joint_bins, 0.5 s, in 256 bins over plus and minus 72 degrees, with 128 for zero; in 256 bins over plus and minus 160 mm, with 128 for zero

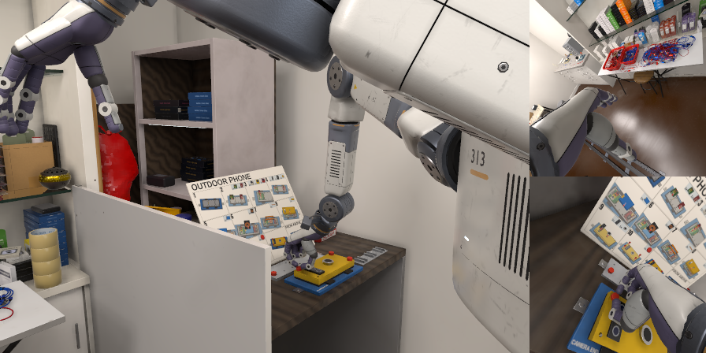R joints -34 121 -52 107 145 30 9, 276 -649 853, 0 0 -100, 72 -69 0, 4, tips 18 33 107, 19 58 109, 6 45 63, -10 43 56, -22 42 51. L joints 116 -2 -85 60 -102 89 -118, 618 -92 1285, 0 0 -100, -100 0 0, 96, tips 15 12 123, 21 -106 124, 4 -106 125, -13 -107 122, -28 -104 102. Torso joints 733. Base. Camera 383 410 1311, -1 -98 -18, -100 1 -1

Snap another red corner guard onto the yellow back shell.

129 129 127 129 128 128 129 14 128 129 128 127 130 127 128 127 133 128 126 133 129 127 133 128 128 128 128 128 128 128 255 128 128 128 128 128 128 128 128 128 128 128 128 128 128 128 128 128 128 128
